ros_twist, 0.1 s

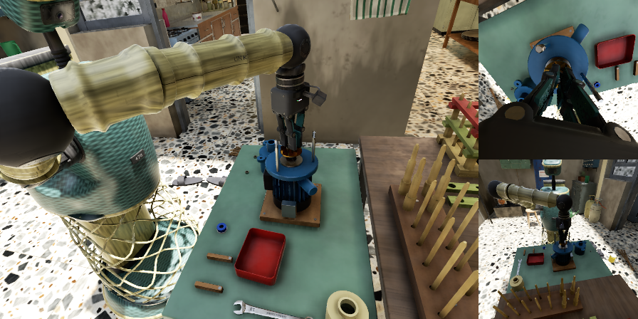R 715 80 232, 0 -1 -100, -44 -90 1, 8. Camera 891 -493 597, -42 71 -57, 89 43 -13

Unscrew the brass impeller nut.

twist: {linear: {x: 0.000, y: 0.000, z: 0.000}, angular: {x: -0.03, y: 0.03, z: 2.02}}
gripper: {position: 0.000}
